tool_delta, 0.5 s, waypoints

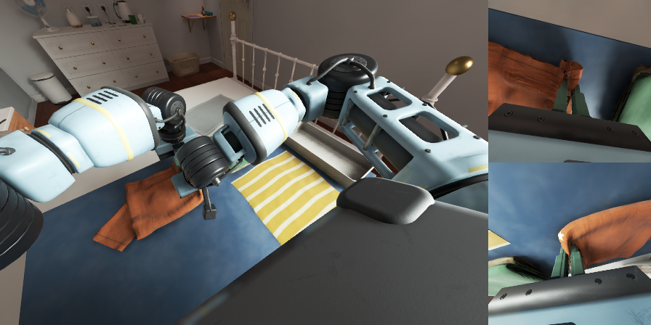R -137 399 260, -31 89 34, -81 -7 -58, 6. L -201 402 343, -9 100 -1, 80 8 60, 9. Base. Head -31 49. Camera 1231, 0 75 66, 100 0 0

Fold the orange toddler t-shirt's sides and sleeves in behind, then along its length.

R490498482509501496530 L500502479488499499526 B500500500 E501500
